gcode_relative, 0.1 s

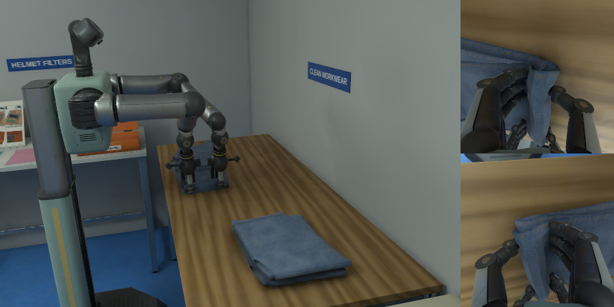R 421 71 824, 3 18 -98, 2 98 18, 43, tips 0 -34 145, 23 27 147, 0 27 147, -23 27 147. L 556 72 823, -3 19 -98, -1 -98 -19, 30, tips 0 21 143, 23 -24 146, 0 -26 146, -23 -25 146. Base. Camera 255 -1683 1558, 19 93 -32, 98 -22 -5

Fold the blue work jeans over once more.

T1 G91 G1 X-0.4 Y1.2 Z0.1 A0.3 B0.0 C0.0 S32.1
T1 M100 (thumb) 0.0 2.8 0.0
T1 M100 (index) 0.0 -2.2 0.0
T1 M100 (middle) 0.0 -1.1 0.1
T1 M100 (ring) 0.0 -2.0 0.1
T2 G91 G1 X-0.9 Y1.0 Z0.4 A0.5 B0.0 C0.1 S3.9
T2 M100 (thumb) 0.0 -1.2 0.0
T2 M100 (index) 0.0 2.3 -0.3
T2 M100 (middle) 0.0 1.0 -0.2
T2 M100 (ring) 0.0 0.9 -0.2
